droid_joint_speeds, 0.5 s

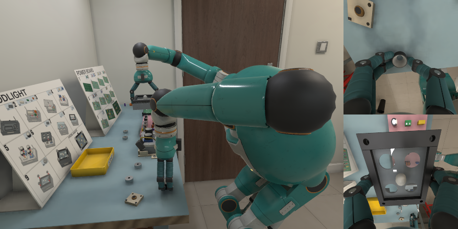R joints 140 74 -86 99 -65 97 56, 505 -195 159, -3 0 -100, -100 -1 3, 105, tips 0 -62 146, 12 60 147, -12 60 147. L joints 122 95 -88 127 -80 80 -42, 425 276 16, 0 0 -100, -18 -98 0, 25, tips 0 21 144, 12 -22 146, -12 -21 146. Torso joints 317. Base. Camera 437 776 365, -6 -96 -28, -100 7 -3

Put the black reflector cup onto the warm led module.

[0.00, 0.00, 0.00, 0.00, 0.00, 0.00, 0.00, 0.28, 0.000, 0.000, 0.000, 0.000, 0.000, 0.000, 0.000, 0.000, 0.000, 0.01, 0.00, 0.01, 0.00, 0.02, 0.02, 0.00, 0.92, 0.000, 0.000, 0.000, 0.000, 0.002, -0.001, 0.000, 0.002, 0.000, 0.000, 0.000, 0.000, 0.000]
